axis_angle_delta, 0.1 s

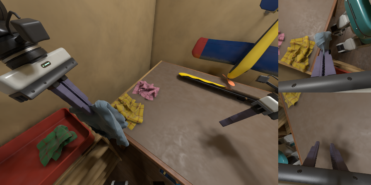R 352 -388 914, -1 50 -87, 33 -82 -47, 34. L 315 152 1065, -6 -37 -93, -99 15 0, 3. Base. Head 0 45. Camera 152 0 1306, 71 0 -71, 0 -100 0

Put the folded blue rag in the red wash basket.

right position: 0.0 0.0 0.0; rotation: -0.92 -0.38 0.07 0.1
left position: -1.7 2.2 0.0; rotation: -0.33 0.61 0.72 9.0; gripper: 0.1
base: 0.0 0.0 0.0
head: 0.1 0.0
